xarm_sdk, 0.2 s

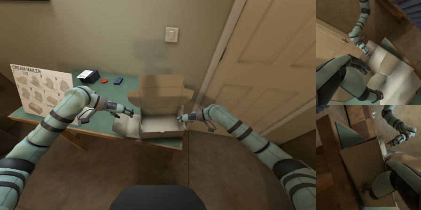R 495 -136 26, 40 25 -88, -13 97 22, 5, tips 10 31 103, 18 49 105, 4 50 104. L 458 166 125, 21 -17 -96, 1 99 -17, 54, tips 13 -6 104, 17 -73 105, 3 -72 105. Base. Head 0 40. Camera 147 1 555, 67 0 -74, 0 -100 0
right.set_servo_cartesian([494.5, -136.4, 25.8, 166.2, 25.0, -178.2])
right.set_gripper_position(58)
right.move_thumb(10.0, 31.3, 102.8)
right.move_index(17.7, 48.7, 104.8)
right.move_middle(3.7, 50.1, 104.3)
left.set_servo_cartesian([457.7, 165.7, 124.7, -170.1, 12.1, -178.3])
left.set_gripper_position(569)
left.move_thumb(12.9, -5.9, 104.3)
left.move_index(17.3, -72.9, 105.4)
left.move_middle(2.9, -72.1, 105.4)
base.move(0.0, 0.0, 0.0)
head.move(-0.1, 40.1)

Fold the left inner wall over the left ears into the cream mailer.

right.set_servo_cartesian([495.5, -136.2, 16.9, 166.2, 25.3, -177.9])
right.set_gripper_position(5)
right.move_thumb(13.7, 39.4, 100.3)
right.move_index(17.3, 43.0, 102.8)
right.move_middle(3.7, 48.6, 103.7)
left.set_servo_cartesian([463.5, 209.6, 132.4, -164.1, 4.4, -179.0])
left.move_thumb(12.9, -6.0, 104.5)
left.move_middle(2.9, -72.2, 105.4)
base.move(0.0, 0.1, 0.0)
